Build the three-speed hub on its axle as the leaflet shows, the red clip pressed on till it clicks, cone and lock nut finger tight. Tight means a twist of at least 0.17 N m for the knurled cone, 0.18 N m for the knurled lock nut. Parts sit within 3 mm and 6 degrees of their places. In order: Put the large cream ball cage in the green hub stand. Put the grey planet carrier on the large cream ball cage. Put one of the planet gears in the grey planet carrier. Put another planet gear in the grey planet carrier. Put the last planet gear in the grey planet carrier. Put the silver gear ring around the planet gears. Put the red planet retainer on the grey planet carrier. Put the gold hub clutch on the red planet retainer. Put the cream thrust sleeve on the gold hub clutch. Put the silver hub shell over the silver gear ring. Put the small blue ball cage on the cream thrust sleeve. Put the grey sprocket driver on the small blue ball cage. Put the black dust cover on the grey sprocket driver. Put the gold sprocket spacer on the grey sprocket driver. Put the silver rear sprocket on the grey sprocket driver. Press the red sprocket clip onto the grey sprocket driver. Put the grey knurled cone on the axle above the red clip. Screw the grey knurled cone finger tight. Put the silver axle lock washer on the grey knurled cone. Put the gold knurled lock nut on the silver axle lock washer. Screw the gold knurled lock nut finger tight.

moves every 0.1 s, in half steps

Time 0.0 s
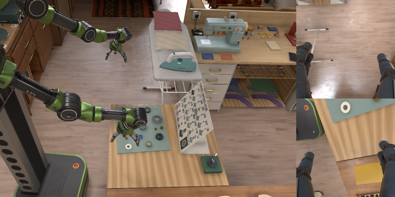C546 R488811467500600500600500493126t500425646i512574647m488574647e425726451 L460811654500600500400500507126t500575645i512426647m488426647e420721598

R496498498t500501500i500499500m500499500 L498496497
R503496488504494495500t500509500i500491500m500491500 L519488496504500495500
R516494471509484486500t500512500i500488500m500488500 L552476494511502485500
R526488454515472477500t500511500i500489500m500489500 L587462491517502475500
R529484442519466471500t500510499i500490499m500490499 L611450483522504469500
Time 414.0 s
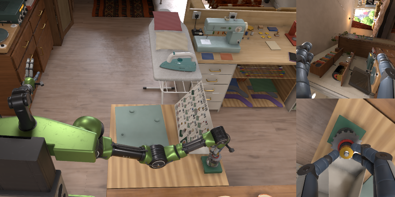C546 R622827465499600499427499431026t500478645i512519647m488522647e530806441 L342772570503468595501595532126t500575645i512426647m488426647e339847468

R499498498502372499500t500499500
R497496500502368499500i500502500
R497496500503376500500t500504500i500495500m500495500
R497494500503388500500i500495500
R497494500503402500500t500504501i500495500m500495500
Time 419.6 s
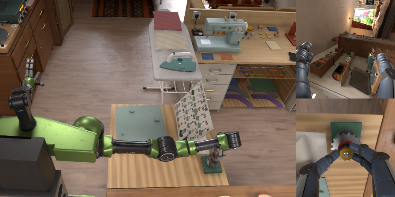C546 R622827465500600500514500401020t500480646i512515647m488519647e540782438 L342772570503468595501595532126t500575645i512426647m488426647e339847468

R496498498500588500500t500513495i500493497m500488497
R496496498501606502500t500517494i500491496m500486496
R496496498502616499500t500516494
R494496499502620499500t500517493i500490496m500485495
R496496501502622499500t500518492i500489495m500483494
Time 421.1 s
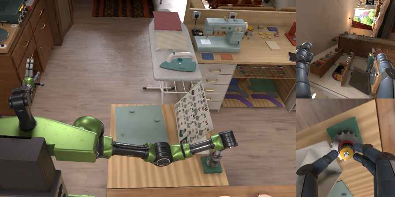C546 R622828465500600499486499401026t500478646i512521646m488520647e536795438 L342772570503468595501595532126t500575645i512426647m488426647e339847468

R497496500503402500500t500505500i500495500m500495500
R497496500503432500500t500505500i500495500m500495500
R496494498502480499500t500505500m500501500
R496496498502528499500t500500499i500495500m500501500
R496498498500566500500t500499499i500495500
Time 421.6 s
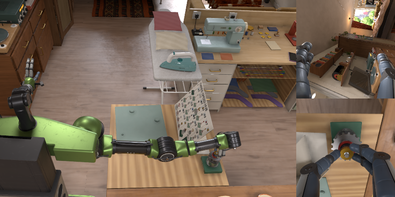C546 R622827466500600500511500401020t500481646i512516647m488520647e540783438 L342772571503468595501595532126t500575645i512426647m488426647e339847468

R498498497500590500500t500507498i500497499m500494499
R496496498500606500500t500515495i500494497m500489497
R497496500502618499500t500520492i500489495m500485495
R496496498502626499500t500521491i500486494m500484494
R496496498502630499500
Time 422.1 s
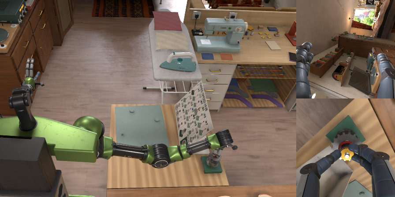C546 R623828465499600499444499417016t500483645i512514646m488518647e533800439 L342772571503468595501595532126t500575645i512426647m488426647e339847468

R497496500503608498500
R496496501502572499500i500488495
hold
hold
hold
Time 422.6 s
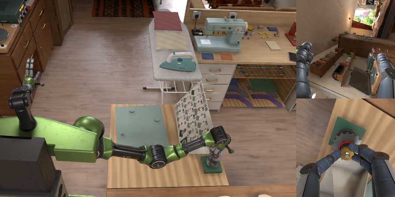C546 R623828465500600500416500445016t500483645i512514646m488518647e530806441 L342772570503468595501595532126t500575645i512426647m488426647e339847468

hold
R496496501499502498500
R496496501500516500500
R496496501500528500500
R497496502502528499500
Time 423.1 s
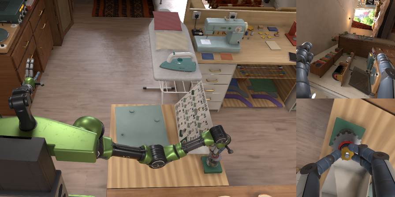C546 R623828465500600500412500452016t500483645i512514646m488518647e530807442 L342772570503468595501595532126t500575645i512426647m488426647e339847468

hold
R495496504
R495496504500504500500
hold
hold
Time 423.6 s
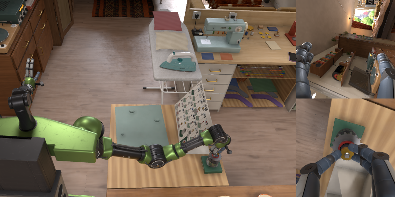C546 R623828465500600500409500458016t500483645i512514646m488518647e529807442 L342772570503468595501595532126t500575645i512426647m488426647e339847468

Rt500515494i500491496m500488495
Rt500505498i500497499m500496499
Rt500499500i500501500m500501500
Rt500498500i500502500m500502500
Rt500497500i500503500m500503500
R497496502t500496500i500504500m500504500
Rt500496500i500507500
Ri500507500m500502500
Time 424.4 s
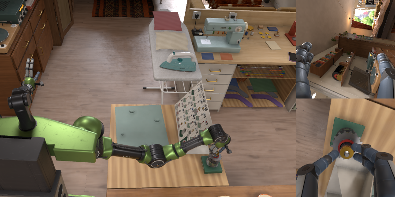C546 R622827465500600500409500458028t500477645i512521646m488523647e529807443 L342772571502468595501595532126t500575645i512426647m488426647e339847468

Ri500506500
Ri500502500
R499498498500494500500i500499500
R496498498500464500500
R496498498500430500500
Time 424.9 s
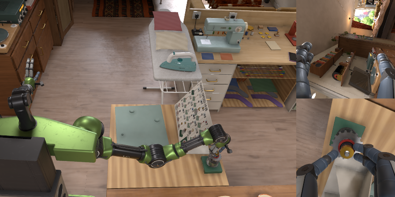C546 R622827466500600500413500451030t500476645i512523646m488523647e529807442 L342772570503468595501595532126t500575645i512426647m488426647e339847468

R496498498500402500500
R499498498502388499500
R499496498502382499500
R497496500502386499500t500504500i500497500m500495499
R497494500502414499500t500505500i500496500m500494499
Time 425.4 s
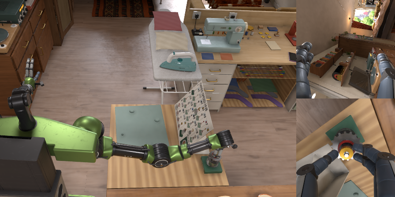C546 R622828465500600499467499406026t500478645i512522646m488521647e534799438 L342772570503468595501595532126t500575645i512426647m488426647e339847468

R497496500i500496500m500495500
Rt500505500i500496500m500496500
Rt500505500i500496500m500496500
Rt500499500i500496500m500500499
Rt500504498i500497499m500497499
Rt500511495i500492497m500491497
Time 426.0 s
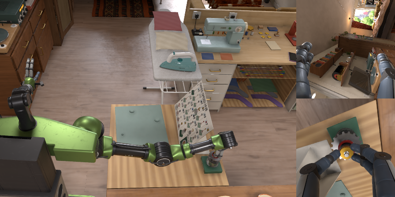C546 R622827465500600500481500402019t500482645i512517647m488518646e536795438 L342772570503468595501595532126t500575645i512426647m488426647e339847468

Rt500517493i500489496m500487496
Rt500513495i500491497m500490497
R499496498502508499500
R498496497500544500500i500491497m500490497
R499496496500588500500t500513495m500489496
R499498496500624500500
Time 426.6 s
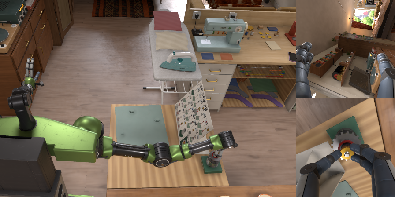C546 R622827466500600499466499406016t500483645i512517646m488517646e535798438 L342772570503468595501595532126t500575645i512426647m488426647e339847468

R498496497502636499500t500514494i500490496m500488496
R499496498503606498500t500515494i500489496
R499496498503566498500t500517493i500488495m500486495
hold
hold
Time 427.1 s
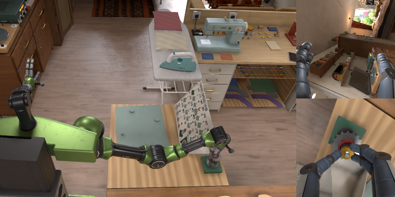C546 R622828465500600501417500444016t500483645i512516646m488517646e530806441 L342772570503468595501595532126t500575645i512426647m488426647e339847468

hold
hold
R497496500499518498500
R497496500500532500500
R497496500500532500500
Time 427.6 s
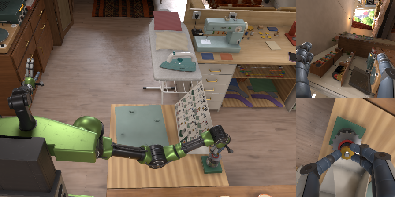C546 R622828465500600500414500449016t500483645i512516646m488517646e529807442 L342772570503468595501595532126t500575645i512426647m488426647e339847468

R497496500500522500500
hold
hold
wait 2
Rt500509497i500494498m500492498
Rt500499500i500499500m500499500
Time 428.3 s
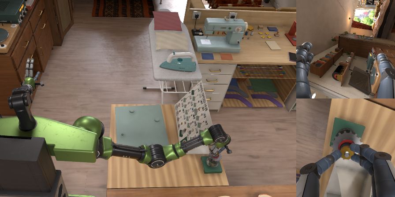C546 R622827465500600500410500457017t500483645i512517646m488517646e529807442 L342772570503468595501595532126t500575645i512426647m488426647e339847468

Rt500498500i500501500m500501500
Rt500498500i500502500m500503500
Rt500497500i500504500m500504500
hold
hold
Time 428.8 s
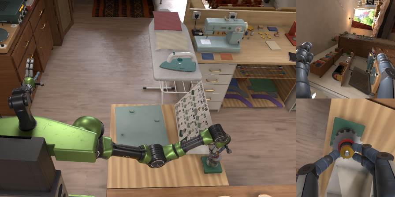C546 R622827466500600500409500458025t500479645i512521646m488521647e529807443 L342772571503468595501595532126t500575645i512426647m488426647e339847468

hold
R498498497500482500500t500499500
R498498497500448500500t500498500i500501500m500501500
R498498497500414500500
R498496497500392500500
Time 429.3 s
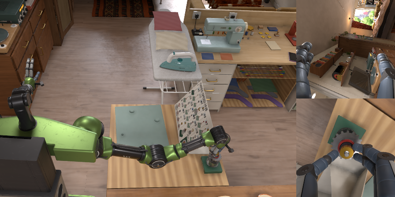C546 R622827465500600499424499436029t500477645i512522646m488523647e530806441 L342772570503468595501595532126t500575645i512426647m488426647e339847468

R499496498502384499500
R497496500502382499500
R497496500503398498500t500504500i500496500m500494499
R497496500503432498500
Rt500504500i500496500m500494500
